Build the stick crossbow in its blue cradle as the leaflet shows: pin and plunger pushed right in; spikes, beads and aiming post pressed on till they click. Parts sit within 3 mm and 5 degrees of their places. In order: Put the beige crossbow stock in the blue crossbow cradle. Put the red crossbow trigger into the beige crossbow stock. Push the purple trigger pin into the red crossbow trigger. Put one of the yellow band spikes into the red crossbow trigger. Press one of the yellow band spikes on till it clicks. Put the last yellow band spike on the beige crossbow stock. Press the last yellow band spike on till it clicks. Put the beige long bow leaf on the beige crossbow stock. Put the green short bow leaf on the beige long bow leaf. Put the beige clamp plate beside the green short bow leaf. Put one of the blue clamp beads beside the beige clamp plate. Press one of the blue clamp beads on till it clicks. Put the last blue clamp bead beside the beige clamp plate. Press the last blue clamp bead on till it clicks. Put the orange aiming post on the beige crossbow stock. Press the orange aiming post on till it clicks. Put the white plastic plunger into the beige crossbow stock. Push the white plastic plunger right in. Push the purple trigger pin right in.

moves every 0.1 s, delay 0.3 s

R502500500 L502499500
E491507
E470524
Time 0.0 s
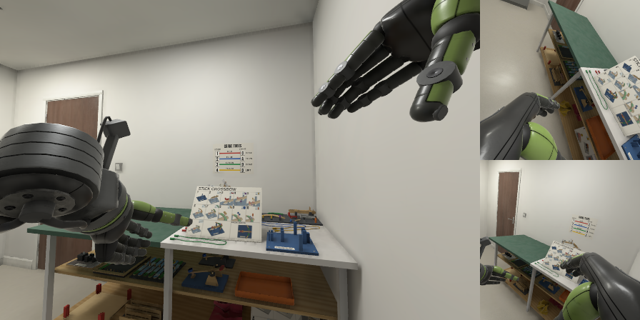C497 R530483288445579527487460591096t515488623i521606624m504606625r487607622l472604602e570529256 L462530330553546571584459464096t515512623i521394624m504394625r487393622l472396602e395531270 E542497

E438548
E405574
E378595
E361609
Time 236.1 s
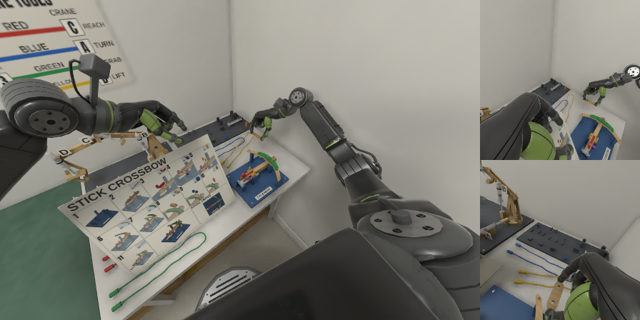C548 R519612385472592474432500574030t515516624i515576625m507545563r490542556l478542551e583590317 L461563331566575506508500400019t515477624i515429626m506457574r490460566l479461560e383564255 E476549

hold
hold
hold
R504501492
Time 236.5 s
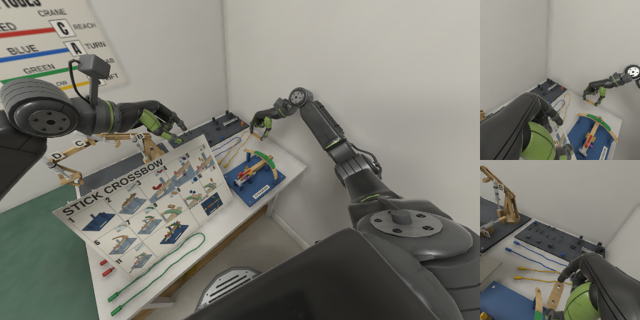C548 R519612385472592474432500574030t515516624i515576625m507545563r490542556l478542551e582590316 L461563331566575506508500400019t515477624i515429626m506457574r490460566l479461560e383564255 E476549

R510505484500500501500
R518510474
R523514468500500502500
R520516470
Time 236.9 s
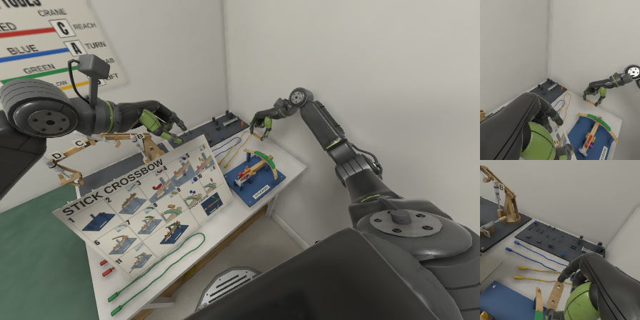C548 R520612384472592474432500574030t515516624i515576625m507545563r490542556l478542551e584590316 L461563331566575506508500400019t515477624i515429626m506457574r490460566l479461560e383564255 E476549

R514517478
R507514488
R501510496
hold
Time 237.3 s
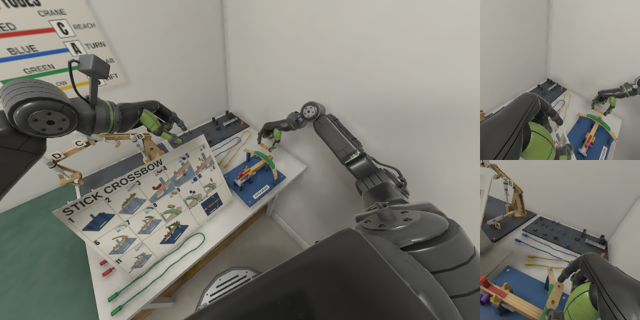C548 R528618373470592474432498574030t515516624i515576625m507545563r490542556l478542551e596592304 L461563331566575506508500400019t515477624i515429626m506457574r490460566l479461560e383564255 E476549

R499501499
hold
hold
hold
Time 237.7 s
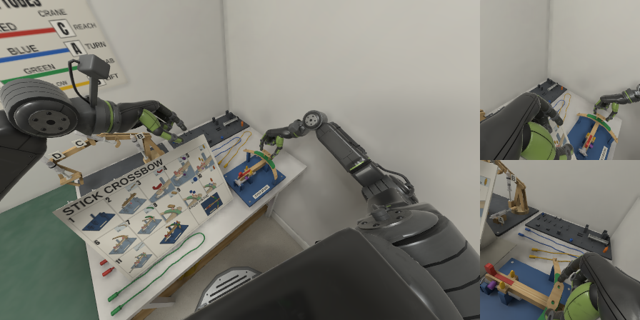C548 R530623370470592474432499574030t515516624i515576625m507545563r490542556l478542551e598594301 L461564331566575506508500400019t515477624i515429626m506457574r490460566l479461560e383564255 E476549

hold
R500500499
R500502499500500499500
R501502498500500498500
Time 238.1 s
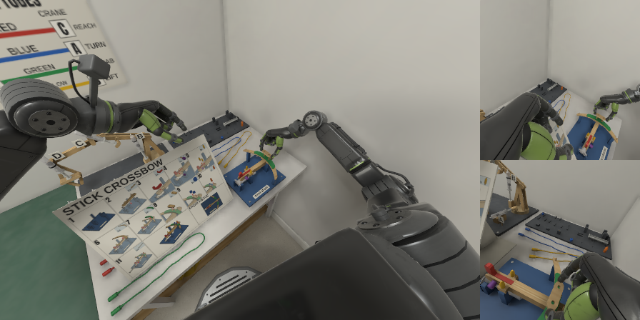C548 R530623370470592474432499574030t515516624i515576625m507545563r490542556l478542551e598594301 L461563331566575506508500400019t515477624i515429626m506457574r490460566l479461560e383564255 E476549

R501502498500500498500
hold
R499499499501500499500
hold
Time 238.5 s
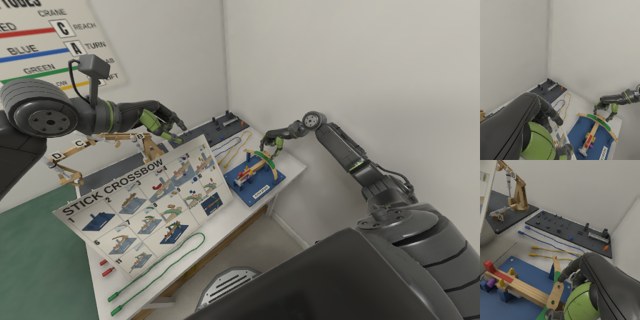C548 R530625370471592474432500574030t515516624i515576625m507545563r490542556l478542551e598594301 L461563331566575506508500400019t515477624i515429626m506457574r490460566l479461560e383564255 E476549

hold
R500499499
R500500499
hold
R500501498
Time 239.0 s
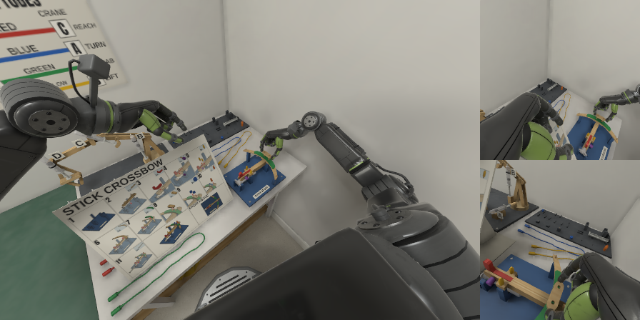C548 R530625370473593474432500574030t515516624i515576625m507545563r490542556l478542551e598594301 L461563331566575506508500400019t515477624i515429626m506457574r490460566l479461560e383564255 E476549

R500501498
R499501499
R499500499
hold
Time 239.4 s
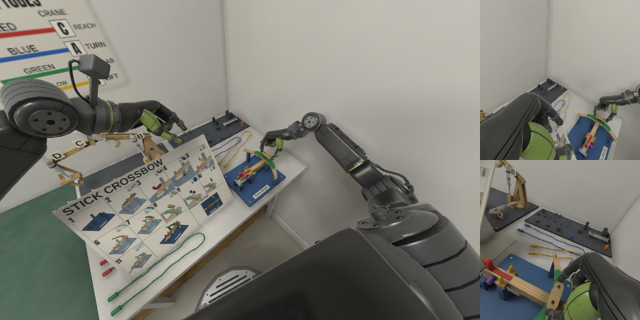C548 R531626370473593474432500574030t515516624i515576625m507545563r490542556l478542551e598594301 L461563331566575506508500400019t515477624i515429626m506457574r490460566l479461560e383564255 E476549

hold
R500500499
R500503498
R499504498
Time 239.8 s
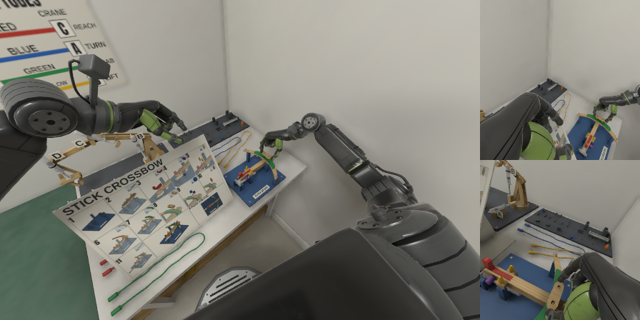C548 R530626370472593474432500574030t515516624i515576625m507545563r490542556l478542551e598594301 L461563331566575506508500400019t515477624i515429626m506457574r490460566l479461560e383564255 E476549

R499504499
hold
hold
hold
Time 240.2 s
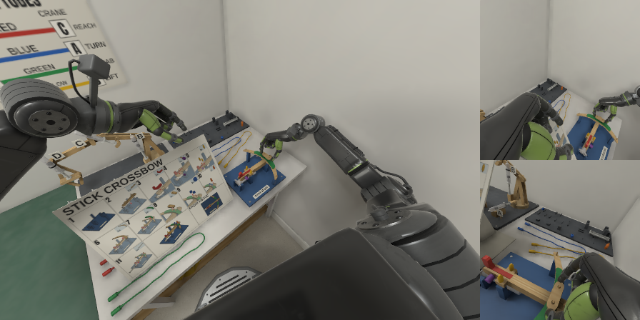C548 R530628370473593475432500574030t515516624i515576625m507545563r490542556l478542551e597595301 L461563331566575506508500400019t515477624i515429626m506457574r490460566l479461560e383564255 E476549

Rt500504500i500495500
Rt500499500i500499500
Rt500498500i500502500
Rt500496500i500504500
Rt500495500i500507500m500499503r500499502l500499501
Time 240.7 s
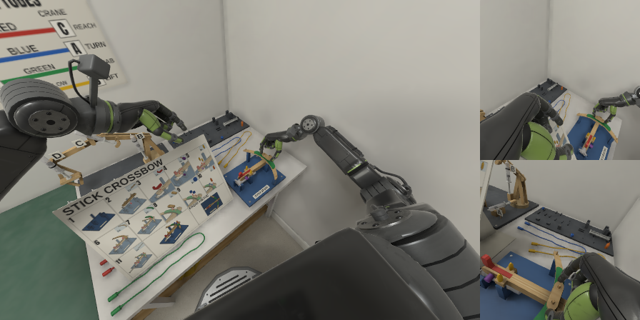C548 R530629370473593474432500574030t515516624i515576626m507545563r490542556l478542551e597595301 L461563331566575506508500400019t515477624i515429626m506457574r490460566l479461560e383564255 E476549

Rt500494500m500499506r500497503l500498505
Rt500498500i500503500r500499506l500499504
Rm500500506r500500504l501498504
Rm500500505r500499503l501499504
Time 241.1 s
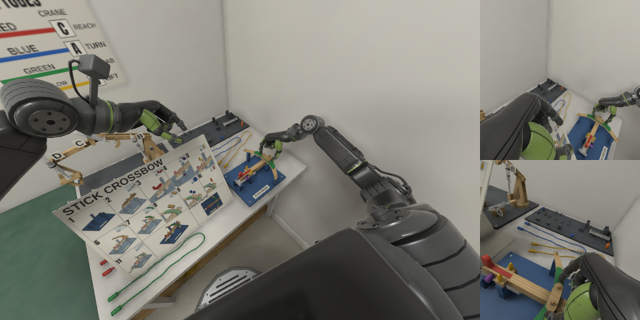C548 R530629370473593474432500574036t515512624i515581626m507545563r490542556l478542551e597595301 L461563331566575506508500400019t515477624i515429626m506457574r490460566l479461560e383564255 E476549

Rt500501500m500499505r500500502l501499504
R500498498r500500502
R500496498r500500502
R500492499r500500502
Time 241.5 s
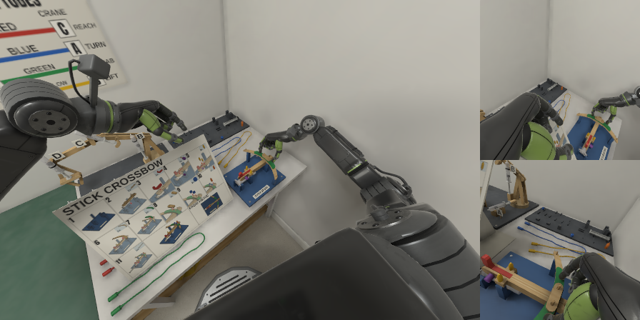C548 R530629370473593474432500574039t515510624i515584626m507544571r490540562l479539556e597595300 L461563331566575506508500400019t515477624i515429626m506457574r490460566l479461560e383564255 E476549

R499487499
R498482500500501500500r500501501
R497479501500502501500
R492482505500506502500
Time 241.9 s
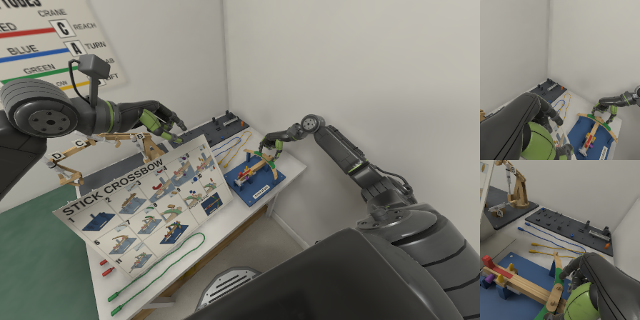C548 R531627370472593475432500574038t515510624i515584626m507543574r490540565l479539559e597594301 L461563331566575506508500400019t515477624i515429626m506457574r490460566l479461560e383564255 E476549

R486489510499511503500
R482495514499515504500
R480498516500517505500
R478499516500518505500
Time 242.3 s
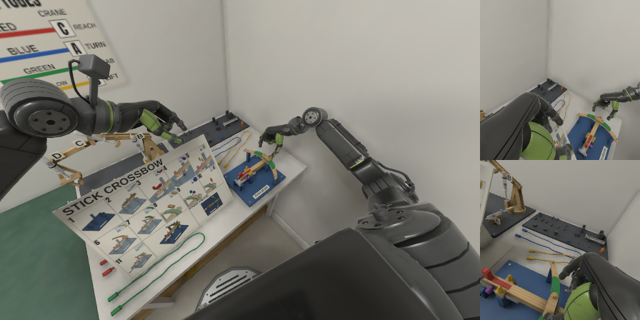C548 R529620371470592476436499577038t515510624i515584626m507543574r490540566l479539559e597593302 L461563331566575506508500400019t515477624i515429626m506457574r490460566l479461560e383564255 E476549

R478499516500518505500
R478499516500519505500
R478500516500519504500
R478500516500518504500
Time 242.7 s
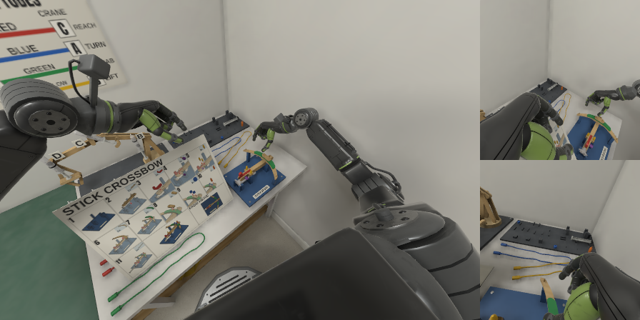C548 R520619379459590483456497590038t515510624i515584626m507543574r490540566l479539559e592596304 L461563331566575506508500400019t515477624i515429626m506457574r490460566l479461560e383564255 E476549

R478499517501518505500
R478500516500518505500
R478500516500518505500
R478500516500519505500
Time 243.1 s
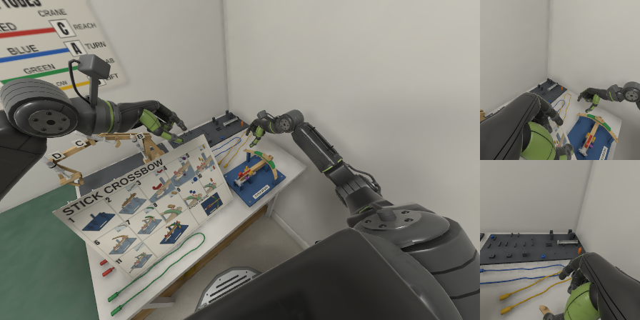C548 R511619387450587495483496598038t515510624i515584626m507543574r490540566l479539559e583601307 L461563331566575506508500400019t515477624i515429626m506457574r490460566l479461560e383564255 E476549

R478500516500519504500
R478499516500518504500
R477499516500518505500
R478500516500518505500
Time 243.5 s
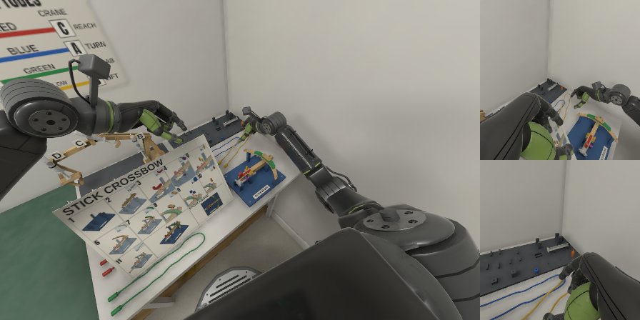C548 R501620395444583510511496599038t515510624i515584626m507543574r490540566l479539559e570607309 L461563331566575506508500400019t515477624i515429626m506457574r490460566l479461560e383564255 E476549

R479500516500518504500
R482500513500515503500
R487500508500511502500
R493499504500506502500
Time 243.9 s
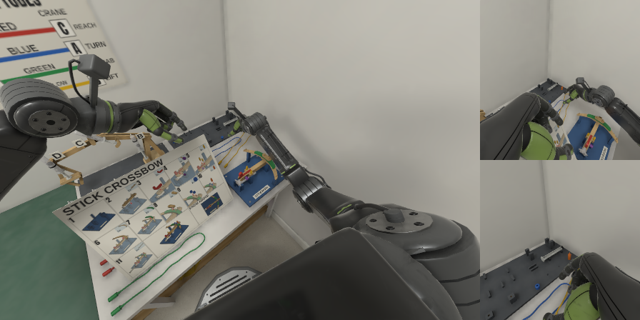C548 R491620404443579524537498593038t515510624i515584626m507543574r490540566l479539559e553609311 L461563331566575506508500400019t515477624i515429626m506457574r490460566l479461560e383564255 E476549

hold
hold
hold
hold
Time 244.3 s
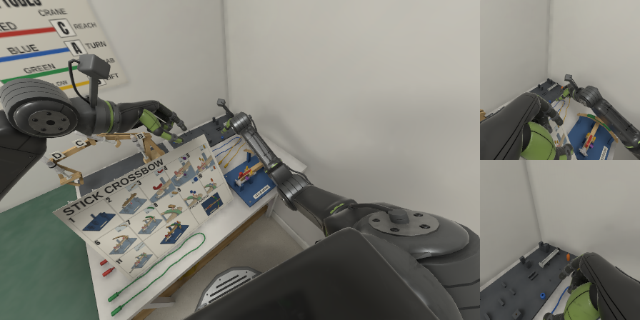C548 R485621408445577533552500585038t515510624i515584626m507543574r490540566l479539559e543607312 L462563331566575506508500400019t515477624i515429626m506457574r490460566l479461560e383564255 E476549

hold
hold
R501499500
R502499500
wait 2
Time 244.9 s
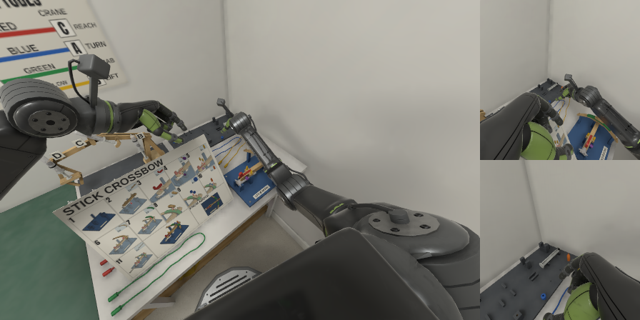C548 R485621409445577534552500585038t515510624i515584626m507543574r490540566l479539559e542607312 L462563331566575506508500400019t515477624i515429626m506457574r490460566l479461560e383564255 E476549

hold
B503497500
B512489499
B522481499
R502502504500500500500 B526478499
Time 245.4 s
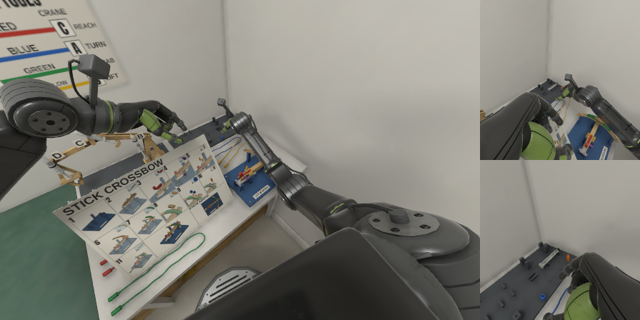C548 R486621409445577534552500585038t515510624i515584626m507543574r490540566l479539559e543607312 L462563331566575506508500400019t515477624i515429626m506457574r490460566l479461560e383564255 E476549

B521483499
B510492499
hold
hold
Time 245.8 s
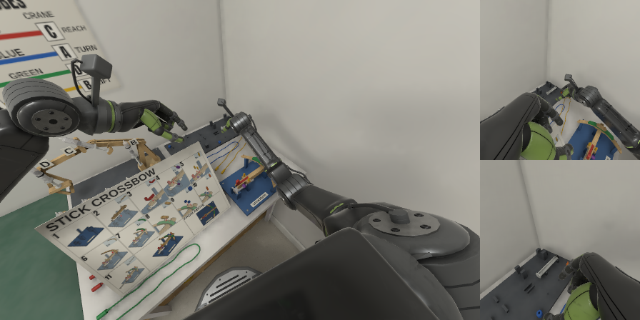C548 R486621409445577534553500585038t515510624i515584626m507543574r490540566l479539559e542607310 L462564331566575505508500400019t515477624i515429626m506457574r490460566l479461560e383564253 E476549

hold
R501502503
hold
hold
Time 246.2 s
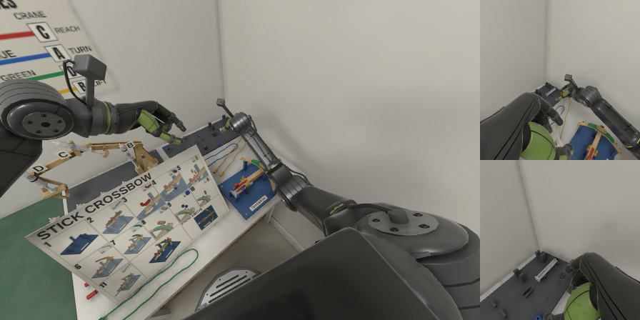C548 R486620408445576534552499585038t515510624i515584626m507543574r490540566l479539559e543608312 L461563330566574506508501400019t515477624i515429626m506457574r490460566l479461560e383563255 E476549

hold
hold
hold
R499504498t500507500i500494500
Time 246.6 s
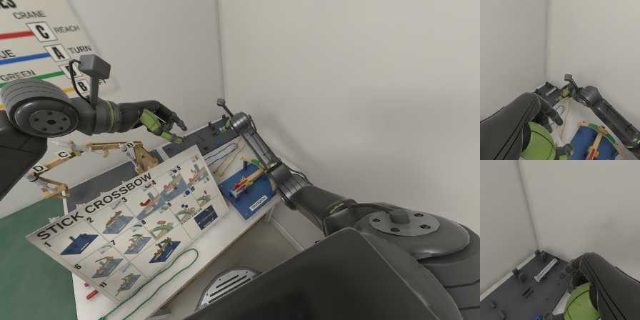C548 R486621409445577534552500585038t515510624i515584626m507543574r490540566l479539559e542607311 L461564331566575505508500400019t515477624i515429626m506457574r490460566l479461560e383564254 E476549

R497513499t500511500i500489500
R494525499t500506500i500493500
R492531498t501508499i501492499m500500499e498503496
R491535496t500502500i500497500m500501500e501502498
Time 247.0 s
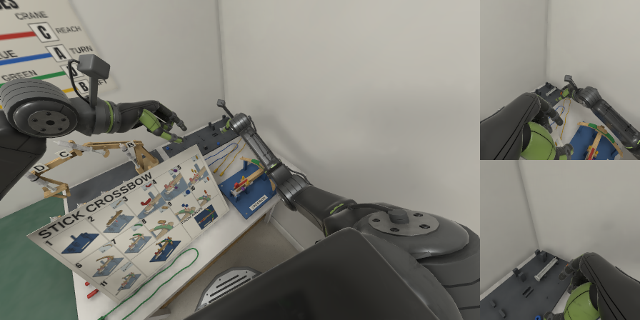C548 R485622409445577534552500585033t515514624i515580626m507543574r490540566l479539559e542608312 L461563331566575506508500400019t515477624i515429626m506457574r490460566l479461560e383564255 E476549

R493534496t500499500i500498500e498502498
R495527497t500508499i501489498m500500499r500500499l500500499
R496516497t500501500i499500500m500500501r500500501l500500501
R498507498i499503500m500500501l500500501
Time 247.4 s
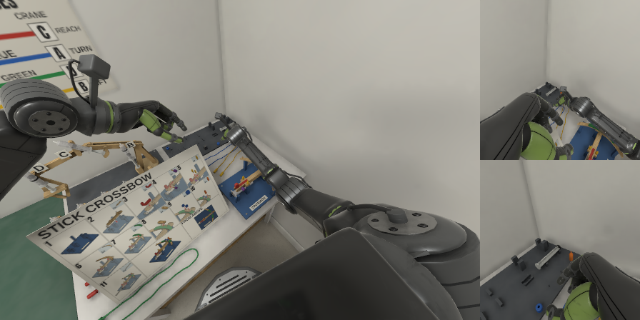C548 R482637408446577534553500585022t515521624i515572626m507544574r490540566l479539559e542609310 L462563331566575506508500400019t515477624i515429626m506457574r490460566l479461560e383564255 E476549

hold
Ri500502500
hold
hold
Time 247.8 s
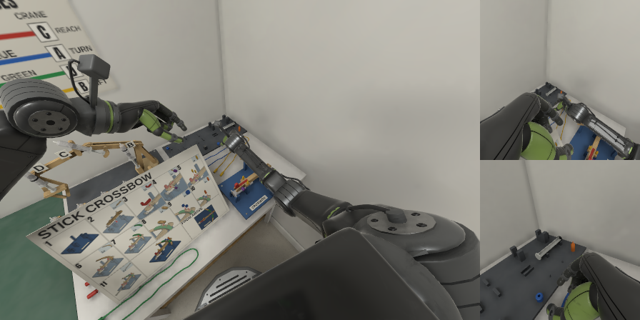C548 R481643407445577534553500585020t515523624i515571625m507544574r490540566l479539560e540610308 L462563331566575506508500400019t515477624i515429626m506457574r490460566l479461560e383564255 E476549

hold
hold
R501498500
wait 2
R500498499
hold
R498500500
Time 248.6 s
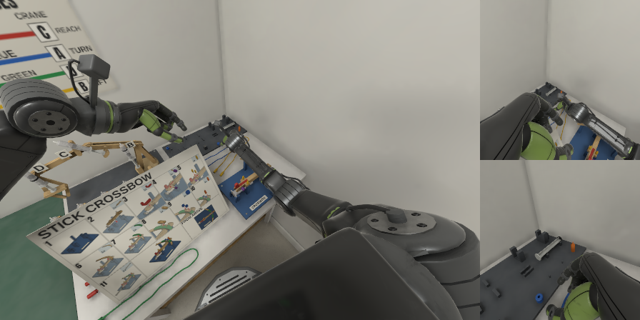C548 R481643408445577534553500585021t515522624i515572625m507544575r490540566l479539560e540610308 L462563331566575506508500400019t515477624i515429626m506457574r490460566l479461560e383564255 E476549

R495504501499500500500
R492506503
R489508504499500500500
R489508504
R491507503499500500500
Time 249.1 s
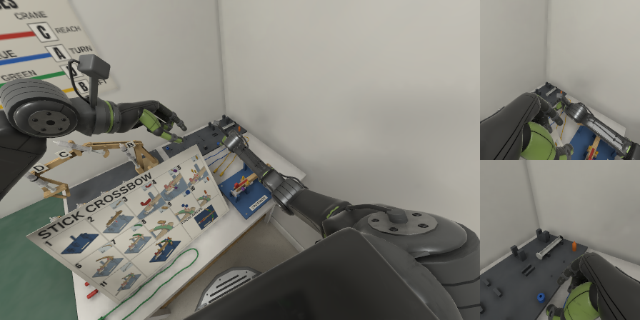C548 R479644408445577533553500585021t515522624i515572625m507544575r490540566l479539560e539609309 L461563331566575506508500400019t515477624i515429626m506457574r490460566l479461560e383564255 E476549

R493505503 L501499499
R494504503
R494504503
R496503502
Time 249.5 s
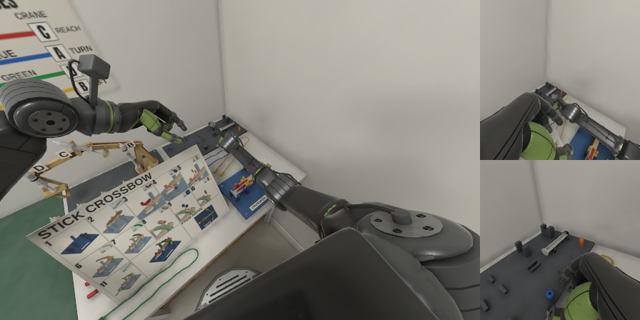C548 R475648410445577532553502585021t515522624i515572625m507544575r490540566l479539560e533606311 L462563331566575506508500400019t515477624i515429626m506457574r490460566l479461560e383564255 E476549

R497501501
hold
hold
hold
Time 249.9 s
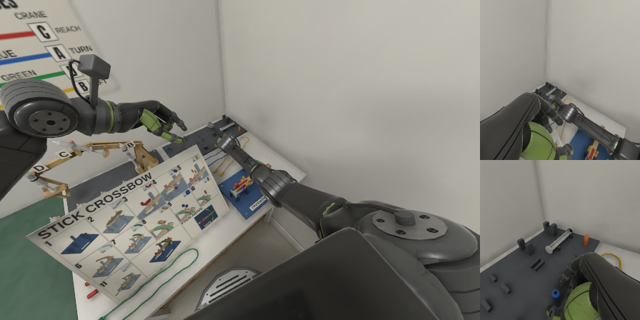C548 R472650412445577532553502585021t515522624i515572625m507544575r490540566l479539560e529604312 L462563331566575506508500400019t515477624i515429626m506457574r490460566l479461560e383564255 E476549

R502499499t500504500i500495500
R502499500
Rt500504500i500495500
R501499499t500504500i500495500
Ri500495500
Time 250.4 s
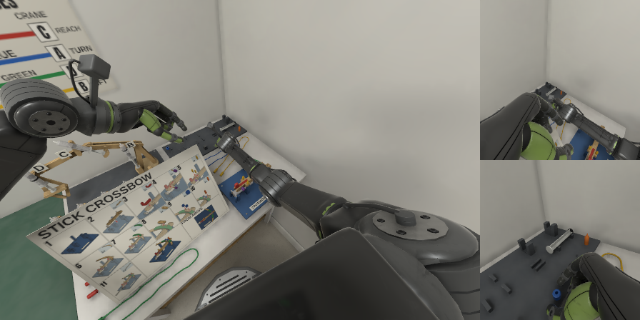C548 R472651412446577532553502585018t515524624i515570625m507544575r490540566l479539560e529603313 L462563331566575506508500400019t515477624i515429626m506457574r490460566l479461560e383564255 E476549

Rt499503500i500495500
Rt499503500i500495500
Rt500504500i501495500
Rt500504500i501495500
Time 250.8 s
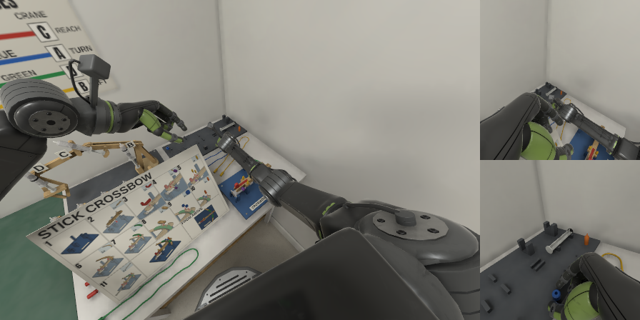C548 R472651412445577532553502585011t515528624i515564625m507544575r490540566l479539560e529603313 L462563331566575506508500400019t515477624i515429626m506457574r490460566l479461560e383564255 E476549

Rt500504500i501495500
Rt500501499i500497499
Rt500506498i501494497m500500498r500500498l500500498
Rm500500497r500500497l501500497
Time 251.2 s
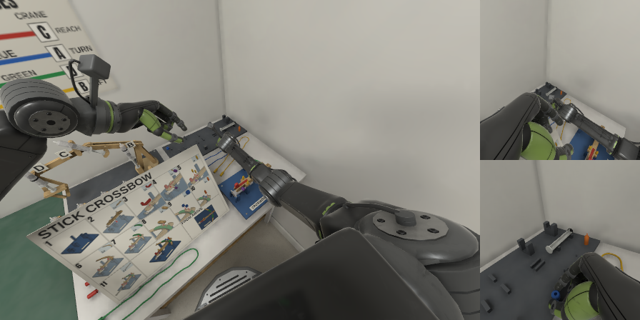C548 R472651412445577532553502585005t515531624i516559626m507544575r490540566l479539560e529603313 L462563331566575506508500400019t515477624i515429626m506457574r490460566l479461560e383564255 E476549

Rt500505499i500497499m500500497
Rm500500497r500500497l501500498
Rm500500497l500501498
R501498499m500500497r499501498
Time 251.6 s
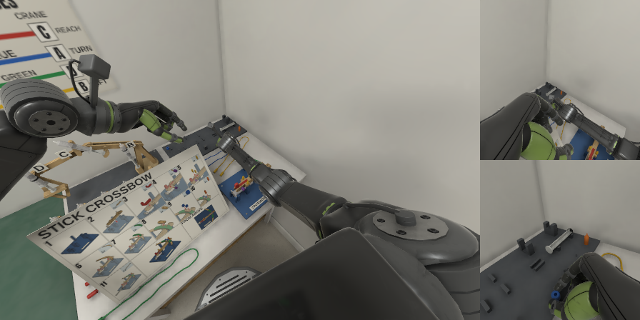C548 R472651412446577532553502585004t516531624i516557625m507544572r490540564l479539558e529603313 L462564331566575506508500400019t515477624i515429626m506457574r490460566l479461560e383564255 E476549

R501496499
R501493499
R501486498
R503480497
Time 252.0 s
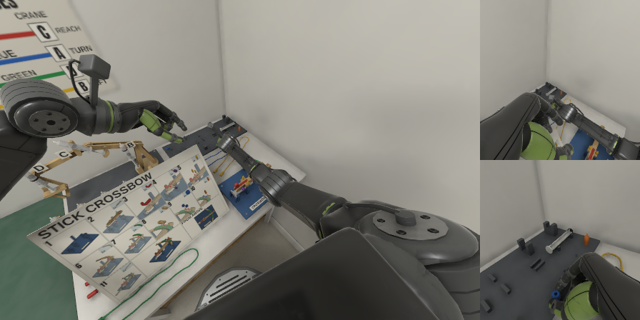C548 R472651412446577532553502585004t516532624i516558625m507544569r490541562l479540556e529603313 L462563331566575506508500400019t515477624i515429626m506457574r490460566l479461560e383564255 E476549

R509473492500499500500
R517469485500497500500
R526469476501496500500e538516491
R531471469501494500500i501495499r500500499l500500499
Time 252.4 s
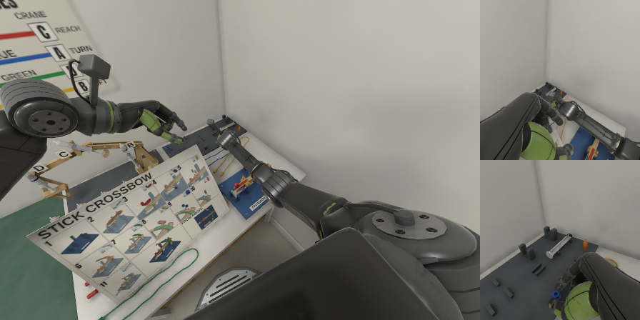C548 R473644411446577532552502585004t516532624i516558625m507544568r490541561l479540555e531604312 L462563331566574506508500400019t515477624i515429626m506457574r490460566l479461560e383564255 E476549

R534474465500493500500t500505499i501494498m500500499r500501498
R536476465500494501500t499506499i501493498m500500498l500501498
R536478465500494501500t500507498i501493498m500500497r500501498
R536480464500494500500t500509498i501493498m500500497r500501497l500501498e548502484
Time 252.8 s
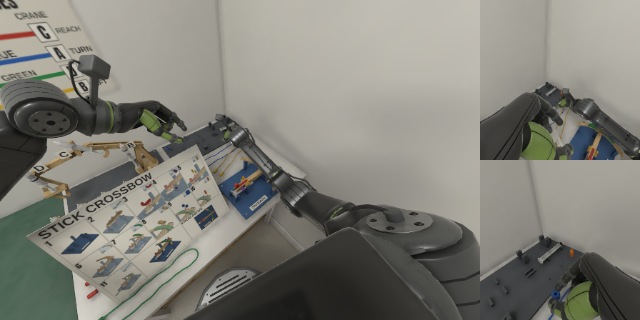C548 R484632401444577529547501589004t516532624i516558625m507544568r490541561l479540555e546611308 L462564331566574506508500400019t515477624i515429626m506457574r490460566l479461560e383564255 E476549

R537482463500494500500m500500497l500501498
R538483463500493500500m500501498r500501498
R538484463500493500500
R538487463500494500500
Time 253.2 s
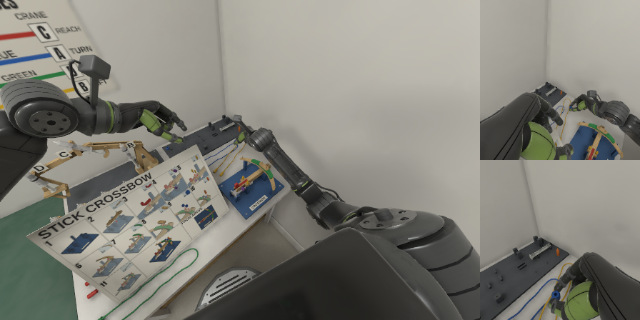C548 R499623385441577525539500592004t515532624i516557625m507544565r490542558l478541553e566615300 L461564331566574506508500400019t515477624i515429626m506457574r490460566l479461560e383564255 E476549

R537492464500494501500
R534497466500494501500
R526505473500495500500e534486470
R517512482e522491476
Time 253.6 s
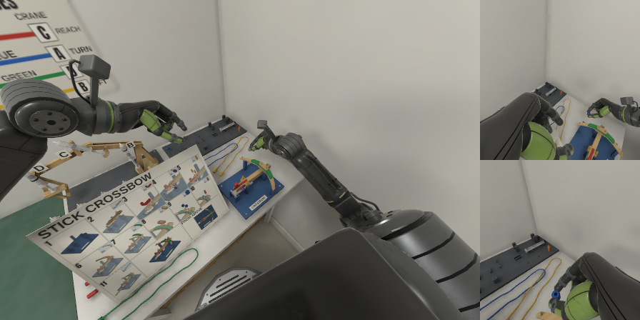C548 R515617369439577520530500595004t515532624i516557625m507545564r490543557l478542552e586612290 L461564331566575506508500400019t515477624i515429626m506457574r490460566l479461560e383564255 E476549

R508512491500499500500t501506498i501494498m500500499r500500499l500500499
R502509496t501504499i501496499m500499501r500499500l501500500
R500505499t500503499m500499502r500499502l501499502
Rt500504499i500497499m500499503r500499503
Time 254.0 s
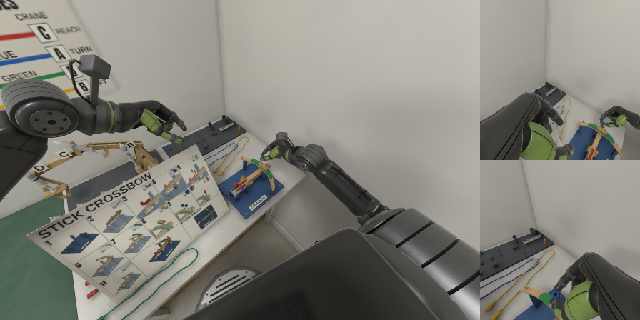C548 R525620360437576516525500597004t515532624i516557625m507545564r490543557l478542552e601607277 L461563331566575506508500400019t515477624i515429626m506457574r490460566l479461560e383564255 E476549

Rm500500503l500499502
hold
hold
hold
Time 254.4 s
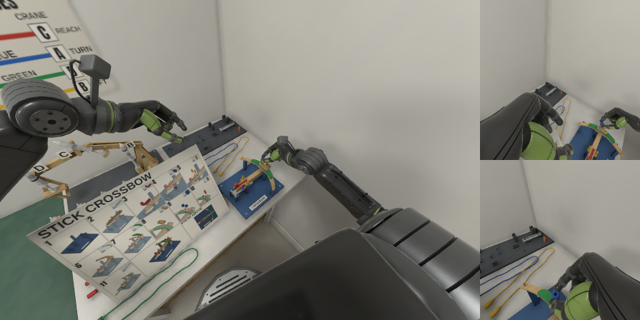C548 R525622359437576516525500597004t515532624i516558626m507544566r490542559l479541553e601607275 L461564331566575506508500400019t515477624i515429626m506457574r490460566l479461560e383564255 E476549

hold
R499499498
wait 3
R499501499
R499504500
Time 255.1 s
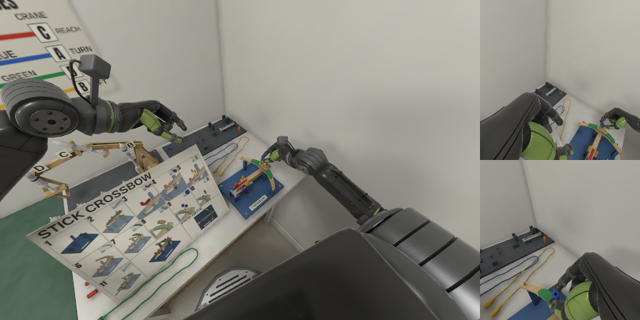C548 R525622359437576516525500597005t515532624i516558626m507544567r490542559l478540554e601607275 L461564331566575506508500400019t515477624i515429626m506457574r490460566l479461560e383564255 E476549

R499505500
R499504499
hold
R499500499
R499499499
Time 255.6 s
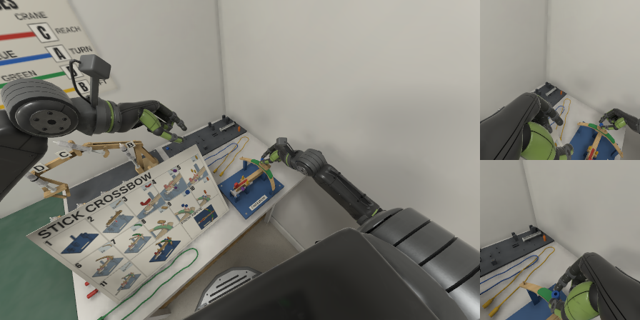C548 R525624360437576516525500597005t515532624i516558626m507544567r490542559l478540554e601608274 L461564331566575506508500400019t515477624i515429626m506457574r490460566l479461560e383564255 E476549

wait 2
R500499499
R500500499
R500501498
R500502498
R499502499
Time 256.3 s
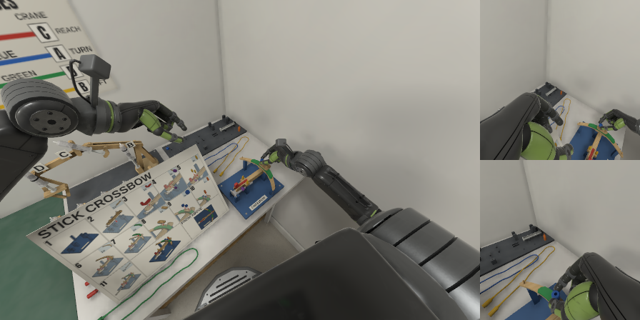C548 R525624360437576516525500597005t515532624i516558626m507544567r490542559l478540554e600608274 L461564331566575506508500400019t515477624i515429626m506457574r490460566l479461560e383564255 E476549

R499503499
R500503499
R500503498
hold
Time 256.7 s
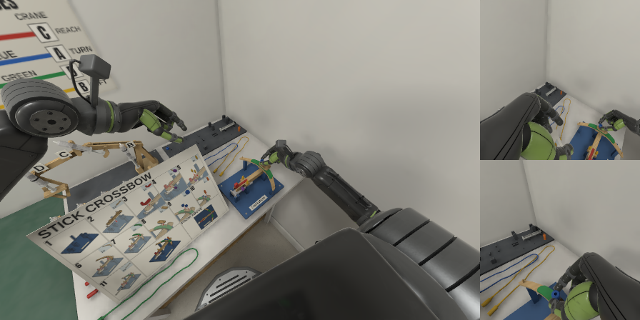C548 R525626359437576516525500597005t515532624i516558626m507544567r490542559l478540554e600608274 L461564331566575506508500400019t515477624i515429626m506457574r490460566l479461560e383564255 E476549

hold
hold
Rt500502499i500498499r500500501
Rt500499500i500499500r500500499
